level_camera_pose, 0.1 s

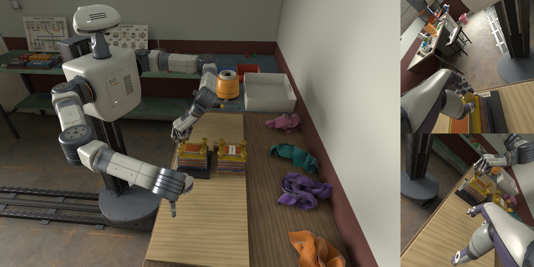R -88 665 515, 0 100 0, 11 0 99, 96, tips 15 -10 123, 24 103 125, 6 105 125, -10 40 66, -21 39 60. L -87 675 844, 1 100 -2, 97 0 25, 17, tips 15 -29 124, 25 -61 126, 5 -62 125, -10 -43 56, -22 -41 51. Base. Camera 807, -1 61 79, 100 2 0
R478666379500600500511500599096t500500500i500500500m500500500r500500500l500500500 L478669461501600498597500525017t500500500i500500500m500500500r500500500l500500500 B500500500

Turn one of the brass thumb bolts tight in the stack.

R478666379500600501511499599096i500502500 L478669461501600498597498474002t503472489i496517493m500512494
